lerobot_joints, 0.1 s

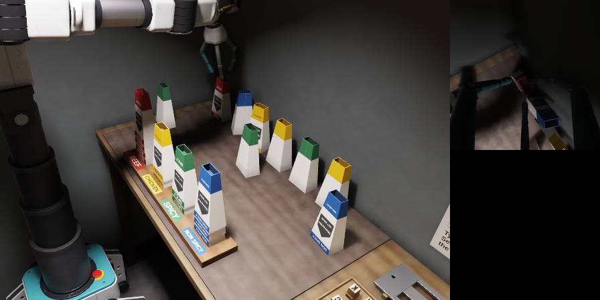R joints 81 -2 -91 37 -100 68 -80, 724 117 1004, 24 9 -97, 51 -86 5, 68, tips 0 -40 200, 35 21 200, -35 20 200. Torso joints 515. Base. Camera -37 -1039 1616, 46 67 -58, 84 -55 3
{"j1.pos": 81.0, "j2.pos": -2.1, "j3.pos": -90.9, "j4.pos": 36.8, "j5.pos": -100.5, "j6.pos": 68.2, "j7.pos": -80.2, "grip.pos": 39, "thumb_x.pos": 0.0, "thumb_y.pos": -40.3, "thumb_z.pos": 199.5, "index_x.pos": 35.1, "index_y.pos": 20.5, "index_z.pos": 199.6, "middle_x.pos": -35.3, "middle_y.pos": 20.2, "middle_z.pos": 199.5, "t1.pos": 514.8, "forward.pos": 0.0, "left.pos": 0.0, "turn_left.pos": 0.0}

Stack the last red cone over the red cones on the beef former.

{"j1.pos": 80.3, "j2.pos": -2.3, "j3.pos": -91.1, "j4.pos": 36.2, "j5.pos": -100.7, "j6.pos": 67.5, "j7.pos": -80.5, "grip.pos": 38, "thumb_x.pos": 0.0, "thumb_y.pos": -37.4, "thumb_z.pos": 199.5, "index_x.pos": 32.8, "index_y.pos": 19.1, "index_z.pos": 199.7, "middle_x.pos": -32.8, "middle_y.pos": 18.6, "middle_z.pos": 199.6, "t1.pos": 514.8, "forward.pos": -0.1, "left.pos": 0.2, "turn_left.pos": 0.0}
